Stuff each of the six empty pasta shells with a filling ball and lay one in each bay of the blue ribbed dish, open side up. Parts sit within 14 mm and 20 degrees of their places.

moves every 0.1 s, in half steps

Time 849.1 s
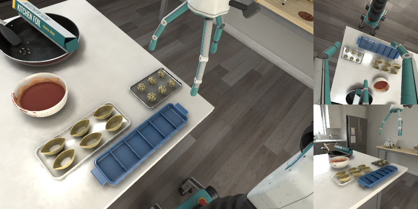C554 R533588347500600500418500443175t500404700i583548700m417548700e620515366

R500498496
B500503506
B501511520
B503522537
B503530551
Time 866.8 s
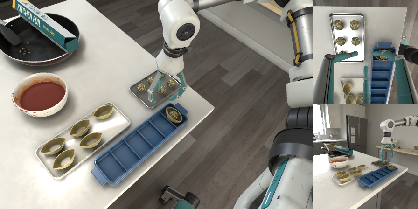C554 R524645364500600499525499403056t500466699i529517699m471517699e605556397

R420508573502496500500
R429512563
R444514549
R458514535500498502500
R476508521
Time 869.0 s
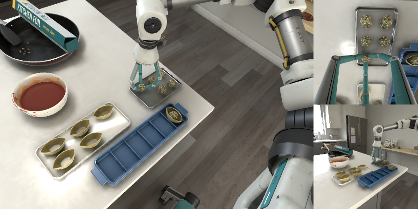C554 R509654379500600500528500404023t500483699i516509699m484509699e594561397

R499456494500494500500
R491446487500488500500
R479444476500484500500
R459452457500480500500
R441462438500480500500
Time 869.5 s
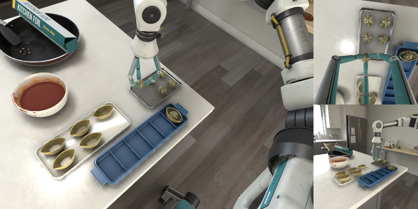C554 R507646377500600500534500406023t500483699i516509699m485509699e592557396

R426476423502480500500
R416486412502480500500e405488463
R411494407500478500500e400492458
R411498407500478502500
R418498412500478502500
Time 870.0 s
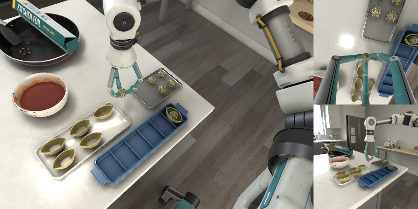C554 R489642359500600500549500413022t500483699i516509699m485509699e572555388

R426500421500480502500
R441500436500482500500i493496498m507495498
R458500453500484500500
R476498472
hold
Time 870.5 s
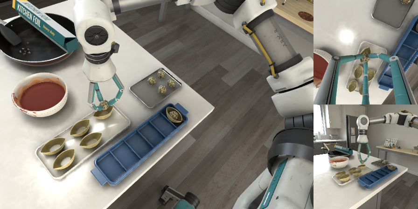C554 R478642347501600501560500420022t500483699i515509699m485509699e559556381

R497498494498498502500
R499498496
hold
hold
R502520498
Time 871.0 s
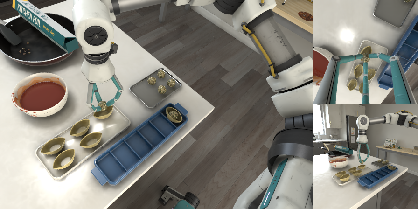C554 R477642347500600500560500420022t500483699i515509699m485508699e559556381

R502540500502502500500
R502548500
R500538498
hold
hold
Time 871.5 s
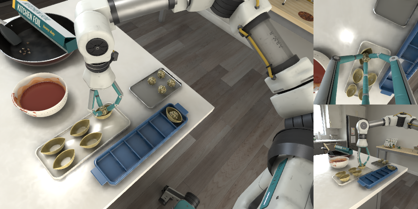C554 R477650347500600500560500420022t500483699i515509699m485508699e558559381

R500502498
hold
hold
hold
Rt500503499i497498499m503498499
Rt500499500i500500501m500500501
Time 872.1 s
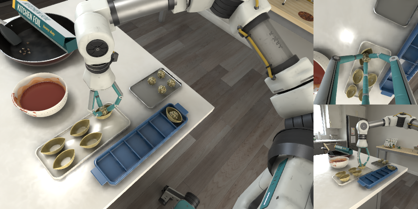C554 R477650347500600500560500420022t500483699i515509699m485508699e558560382

Ri501500500m499500500
Rt500498500i501501500m499501500
Rt500496500i503502499m497502499
Rt500490500i508505500m492505500
Rt500486500i513507500m488507500
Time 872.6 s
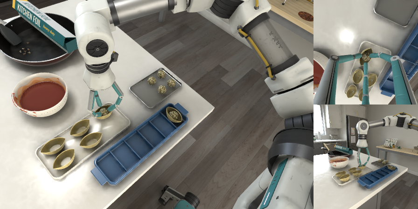C554 R477650347500600500560500420032t500477699i519511699m481511699e558560382

Rt500486501i512507501m487507501
Rt500491500
Rt500496500i504502500m496503500
hold
hold
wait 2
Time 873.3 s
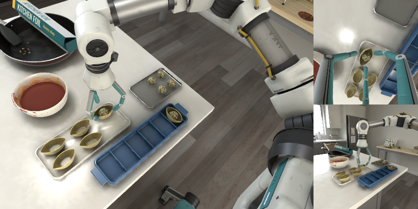C554 R477650347500600500560500420061t500463699i532518699m468519699e558560382

R505512493t500505500i496498500m504497500
R508524488500502500500
R508524488t500505500i496498500m504497500
Rt500505500i496498500m504498500
Rt500505500i496498500m504498500
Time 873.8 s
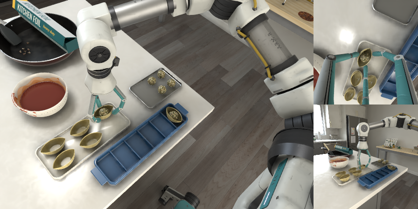C554 R478654346500600500559500419048t500470699i527515699m473515699e557561382

Rt500505500i496498500m504498500
Rt500501500i499499500m501499500
Rt500505498i494496498m506496498
R500494498t500506498i492495498m508495498
R500488498t500507498m508495498
R500472498500492500500
R501456496500484500500
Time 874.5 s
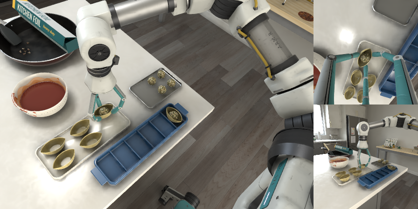C554 R478652346500600500561500420045t500472699i525515699m475515699e558560382

R507448497500472500500e514478499
R517444495500462500500
R531452494500454500500
R543464492500450498500
R553478492500450498500
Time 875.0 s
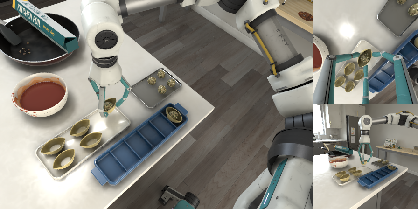C554 R483643345500600500581500441045t500472699i525515699m475515699e562556383

R561488490500450498500
R568494491500450500500
R569496491500450500500
R569498491500450500500
R567498489500450500500
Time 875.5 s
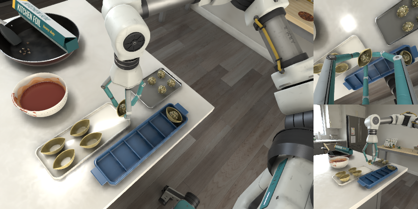C554 R497642344500600500596500473044t500472699i525515699m475515699e572556388

R567498489500448498500t500506499i494494498m507494498
R567498489500450498500
R569498489500450498500e549506521
R569498491500450500500
R568498491500450500500
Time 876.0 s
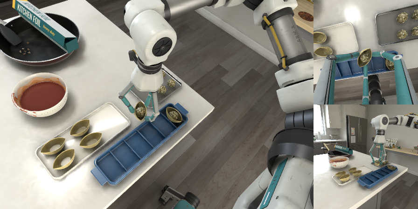C554 R511642342500600500600500509044t500471699i525514699m475514699e581558393

R568498491500450500500
R567500489500450498500
R567500489500450498500
R563504490500450498500
R557508491500450500500e543516514
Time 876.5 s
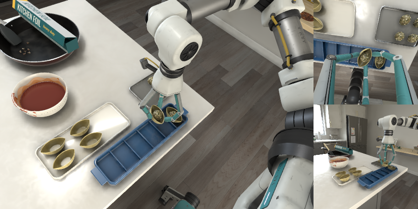C554 R524642341500600500590500543044t500471699i525514699m475514699e591560397

R545510491500454500500
R531510494500460500500
R519506494500474498500
hold
hold
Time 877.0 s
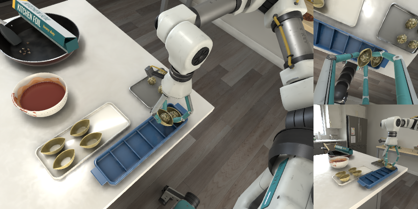C554 R530644341500600500579500561044t500471699i525514699m475514699e596562398

R501498496502498500500
hold
hold
R502518498500490502500
R504536497500480502500
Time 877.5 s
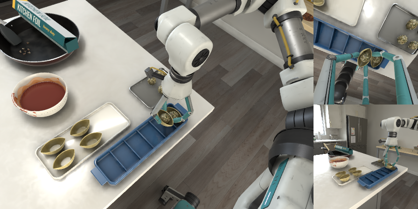C554 R530646340500600500577500564044t500471699i525514699m475514699e595563398

R504546499m506494498
R502540498500488500500
R500530498
R499520496
hold
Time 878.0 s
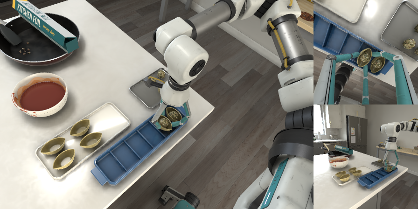C554 R530653341500600500572500569044t500471699i525514699m475514699e594567400

hold
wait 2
Rt500503499i497498499m503497499
Rt500499500i500500501m500500501
Ri501500500m499501500
R500494498t500499500i502501500m499501500
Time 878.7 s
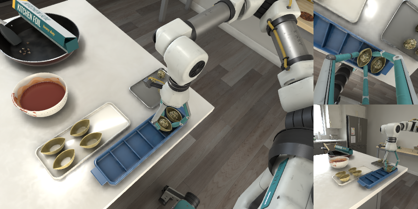C554 R530653341500600500572500569047t500469699i526515699m474515700e594567400

R500490498t500498500m498501499
R502482498500502500500t500497500i502501500m497501500
R502468498500506500500i502501500m497502500e516486499
R500456500500512500500i502501500e520480498
R498460513500522500500t500499500i502501500e526482499
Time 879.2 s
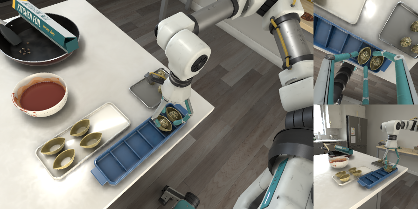C554 R530648341500600500575500566054t500466699i529516699m471517699e595565399

R498470531500530500500i501501500
R499482559500536500500
R498490586500538500500
R497496609500538500500
R495500623502538500500
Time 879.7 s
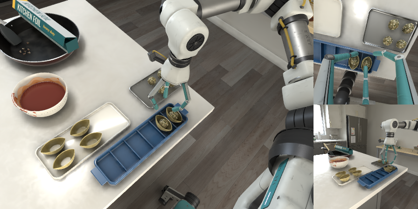C554 R529645356500600499589500545055t500466699i529517699m471517699e605566401

R497506623502538500500
R497512613502538500500e550522507
R499516588502534500500e535514503
R498514565502530500500
R497508537502520502500
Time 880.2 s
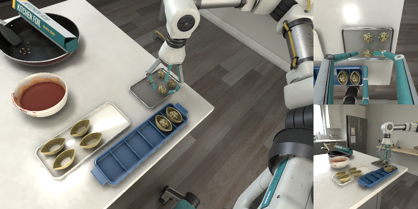C554 R529648377500600500598500522055t500466699i529517699m471517699e613570402

hold
hold
hold
hold
R499514496t500502500i498499500m502499500
R499528496t500508500i493496500m507496500
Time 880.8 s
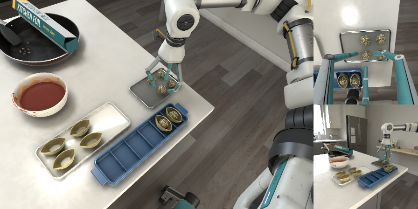C554 R529649378499600500598501519054t500466699i529517699m471517699e614570402

R499534496t500511500i490494500m510494500
R499526496t500511500i490494500m510494500
R501516496t500511500i490494500m510494500
Rt500503499i496498499m504498499
Rt500505499i493496498m507496498
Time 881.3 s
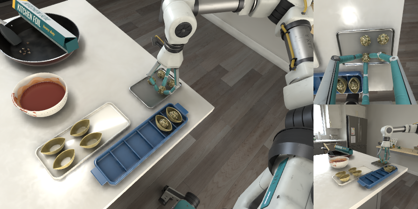C554 R529654378499600500598500519025t500482699i517509699m483509699e613572402

hold
Rt500505499i492496498m507496498
hold
R500496498m507497498
R500488498
R500472498
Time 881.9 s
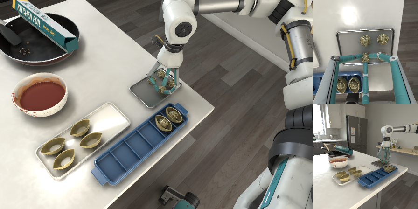C554 R529654378500600500598500519023t500482699i516508699m484508699e614572402

R499456494500502500500t500503499i495498498m506498498
R489446486t500502500i496498499m504498499
R476442472500504498500
R456450453e447470492
R439462436500504498500e426464488
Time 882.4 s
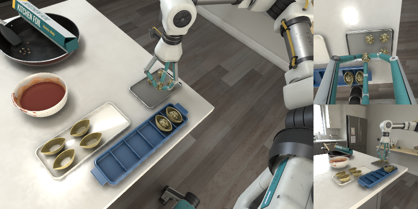C554 R524644373500600500598500518023t500482699i516509699m484508699e610568401

R423476419500504500500
R413488409
R408496402500504502500
R403498401500504502500t500503499
R403498399e382482458
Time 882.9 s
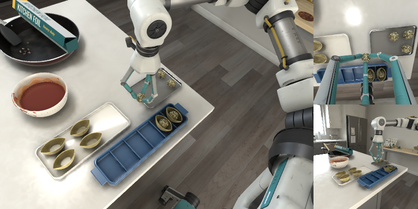C554 R506642356500600500599500515023t500482699i516509699m484508699e587562397

R405498398500504500500
R405498400
R405498400500504502500
R405498400500504502500
R406498402500504502500
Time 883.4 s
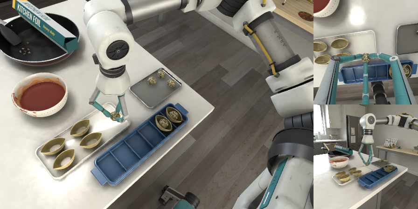C554 R488642338500600500599500512023t500483699i516509699m484509699e562560385

R413498407500504502500e407500430
R423500417e420504436
R440500434500504502500e439504447
R456500452e458504461
R474498470
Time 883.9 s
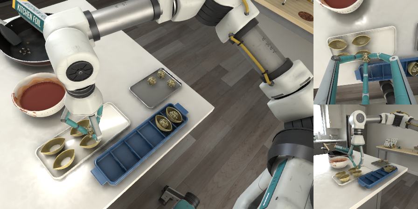C554 R472642322500600501600500510023t500483699i516509699m484509699e546560372

hold
hold
hold
hold
R500520498498506500500
R501540496498510500500
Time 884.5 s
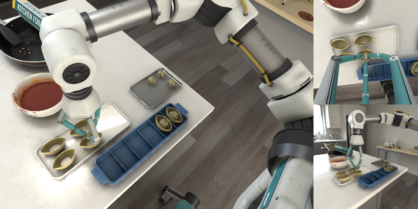C554 R471643321500600500600500509023t500483699i516509699m484509699e545560370

R502548498500510500500
R502538498
R501522496
R499510496500502500500
Ri495499499m505499499
